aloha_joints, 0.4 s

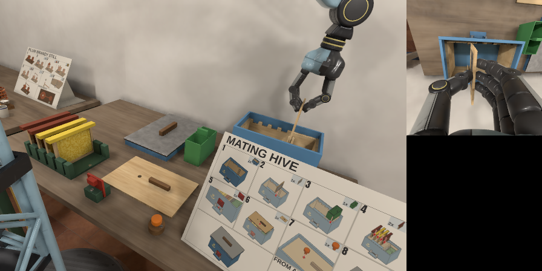R joints 45 81 -46 64 -120 -62 16, 403 -746 294, 4 10 -99, 38 92 10, 0, tips 0 -13 176, 30 10 177, 0 10 178, -30 10 178. Torso joints 895. Base. Camera -305 -458 514, 87 3 -49, 10 -99 11
[0.781, 1.414, -0.800, 1.113, -2.097, -1.090, 0.287, 0.00, 0.000, -0.013, 0.176, 0.030, 0.010, 0.177, 0.000, 0.010, 0.178, -0.030, 0.010, 0.178, 0.895, 0.000, 0.000, 0.000]

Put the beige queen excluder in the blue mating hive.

[0.793, 1.461, -0.787, 1.083, -2.073, -1.060, 0.285, 0.00, 0.000, 0.014, 0.161, 0.030, -0.003, 0.171, 0.000, -0.005, 0.171, -0.030, -0.004, 0.172, 0.895, 0.000, 0.000, 0.000]
